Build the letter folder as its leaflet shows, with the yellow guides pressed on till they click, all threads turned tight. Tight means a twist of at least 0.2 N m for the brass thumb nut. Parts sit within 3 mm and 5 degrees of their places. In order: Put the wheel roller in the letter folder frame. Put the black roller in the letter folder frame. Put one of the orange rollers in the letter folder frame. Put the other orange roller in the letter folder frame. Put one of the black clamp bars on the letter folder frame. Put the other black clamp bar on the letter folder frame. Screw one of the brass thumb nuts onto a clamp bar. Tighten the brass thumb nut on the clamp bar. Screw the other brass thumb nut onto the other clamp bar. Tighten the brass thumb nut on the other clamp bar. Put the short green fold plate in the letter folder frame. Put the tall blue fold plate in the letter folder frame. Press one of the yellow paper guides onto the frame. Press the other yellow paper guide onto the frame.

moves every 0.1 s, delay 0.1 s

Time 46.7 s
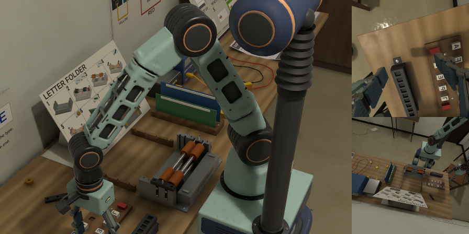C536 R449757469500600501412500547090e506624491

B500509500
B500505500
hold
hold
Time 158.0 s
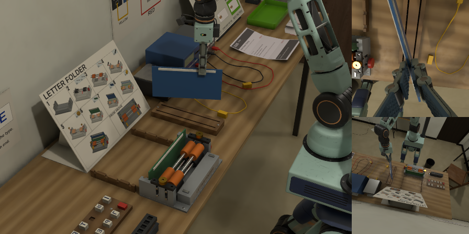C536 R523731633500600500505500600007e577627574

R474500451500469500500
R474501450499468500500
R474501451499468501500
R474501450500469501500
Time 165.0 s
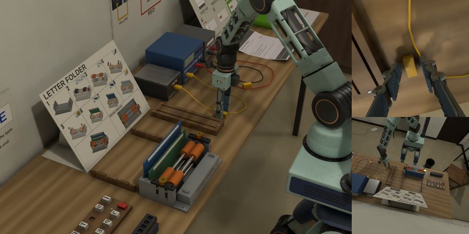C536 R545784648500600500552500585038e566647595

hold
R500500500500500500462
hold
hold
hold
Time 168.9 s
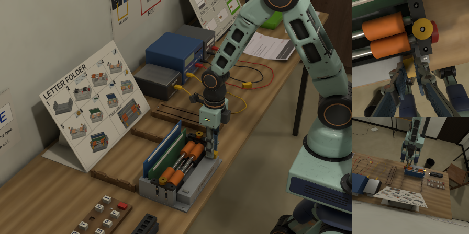C536 R530773577500600500546500589017e567627556

hold
hold
R500503500
R500499500
R500498500
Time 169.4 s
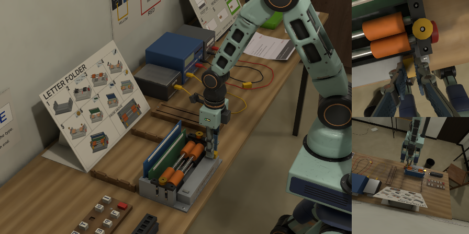C536 R530773577501600499546500589017e567627555

hold
hold
R500498500500500499521
hold
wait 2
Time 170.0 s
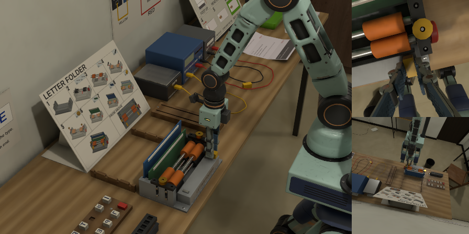C536 R530773577501600500546500589031e567626555

hold
hold
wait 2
R500490500500501500500
R501478501500503500500
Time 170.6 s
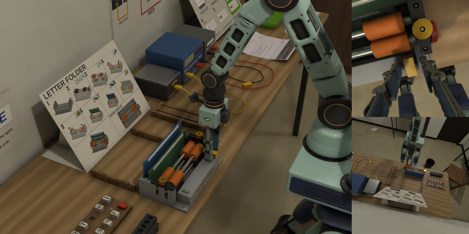C536 R530772577502600499546500589038e568626555

R504468509500510501500
R507465520500518500500
R512476535500522500500
R517489548500523500500
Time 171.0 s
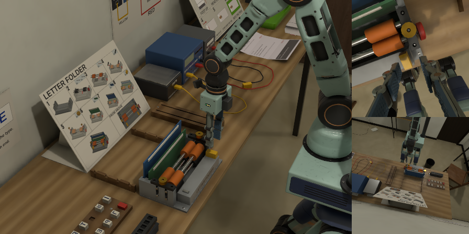C536 R532759583500600499562500578038e579621553

R520499556500526500500
R520502557500529500500
R520505556500530499500e485510520
R520507555500531499500
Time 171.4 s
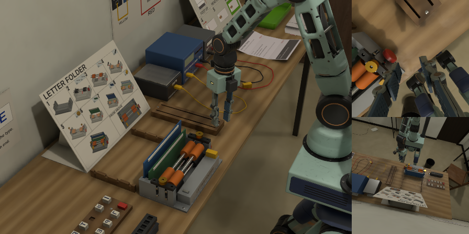C536 R541758606500600499588501547038e576624562

R519508554501533500500
R519508555501534500500
R519508555501534500500
R519509554501533500500
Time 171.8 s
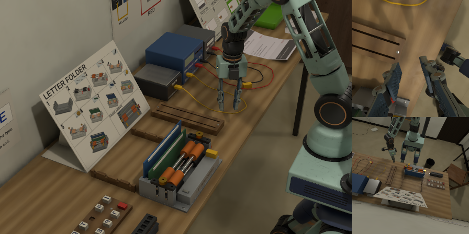C536 R549761631500600498600500498038e569631574

R520509554501533500500
R519508554501533500500
R519508555501532500500
R519509554501530500500
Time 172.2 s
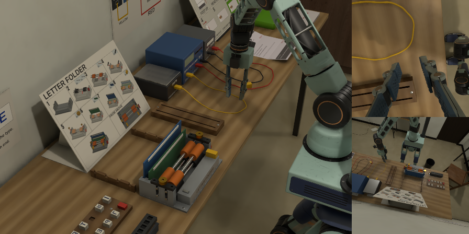C536 R557765655500600499586500449038e564643589

R519509555501529500500
R519508554501527500500
R519508553501524500500
R518508550502521500500
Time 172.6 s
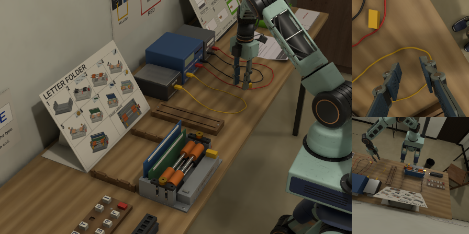C536 R566769679500600499557499418038e565658604

R515507544502517500500
R512506536501512500500
R508503525501507501500
R505502516501504501500
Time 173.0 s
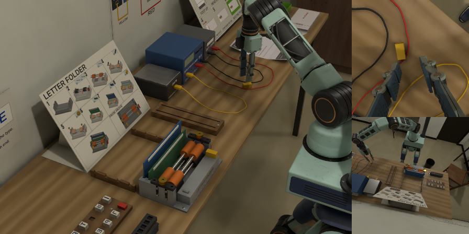C536 R572772696500600499536499407038e570671615

R502501507
R501500502501500500500
hold
hold
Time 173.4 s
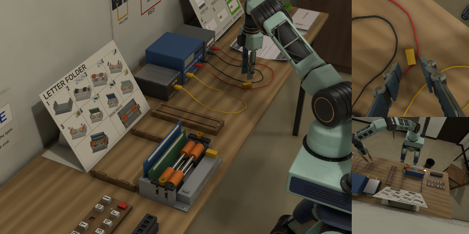C536 R573772699500600500534500406038e571672616

R501508500500503500500
R503517500500506500500
R503523500500506500500
R502525499500504500500
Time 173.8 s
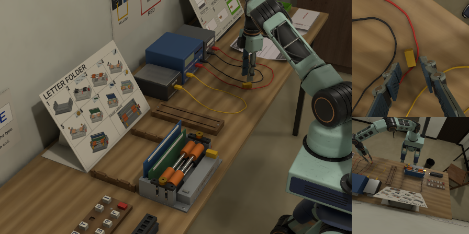C536 R574776699500600500530500405038e571674617

R501520500501503500500
R501514500
R500506500e497505501
hold
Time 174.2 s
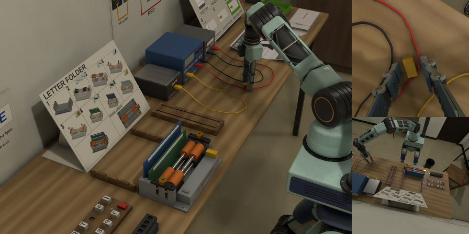C536 R574784699500600500525500403038e570679618

hold
R500500500
R500500500500500500462
hold
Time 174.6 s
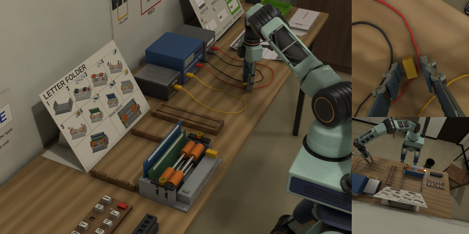C536 R574785699500600500525500403038e570679618

hold
hold
hold
hold
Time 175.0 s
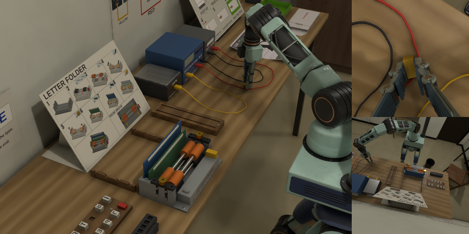C536 R574785699500600500525500403017e570679618

hold
hold
R500489500500498500500
R499478498500496500500
R495468487500492500500
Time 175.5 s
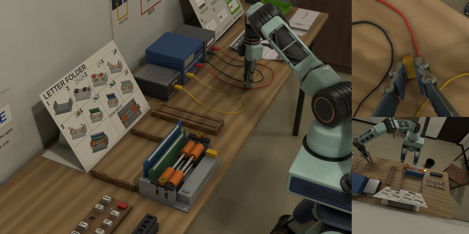C536 R574780699500600501528501404017e570676617

R490467474500487500500
R483473460499484499500
R479483450499484499500
R478489447499484499500
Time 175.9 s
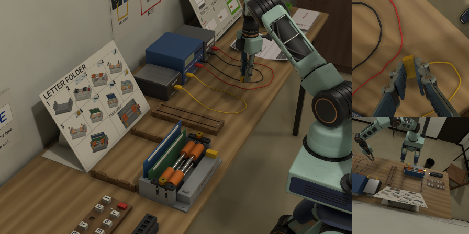C536 R567769683499600501549501413017e565658604

R478490445499482499500
R478491445499480500500
R478491445499479500500e497471462
R478491445499477500500
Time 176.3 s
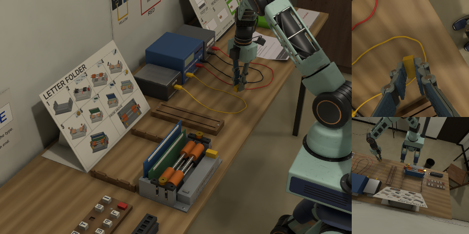C536 R559765662499600501569501427017e563646591

R477490445499477499500
R478490446499477499500
R477491445499476499500
R477491445499475500500
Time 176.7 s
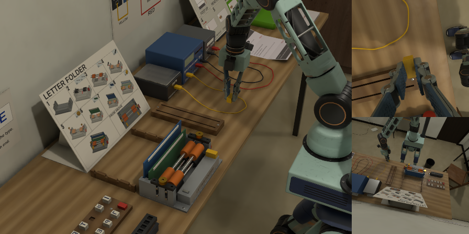C536 R548760635500600501592501460017e566632571

R478490445498475500500
R478490445498475500500
R478491446499475500500
R478493446499476500500
